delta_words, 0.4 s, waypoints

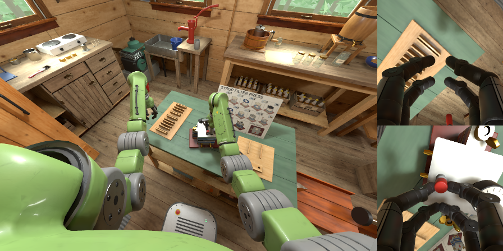R 141 675 458, 0 100 0, -26 0 97, 13, tips 18 -12 146, 18 16 145, -18 3 146, -18 -7 146. L -241 614 531, 0 100 0, -97 0 -23, 14, tips 18 15 146, 18 -15 146, -18 -15 147, -18 15 147. Base. Camera 834, 0 80 60, 100 0 0

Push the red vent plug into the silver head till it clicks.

R down 7 close 13t500513494i500482493m500480489r500521489 L right 0t500499500i500499501m500500500r500500499 B500500500
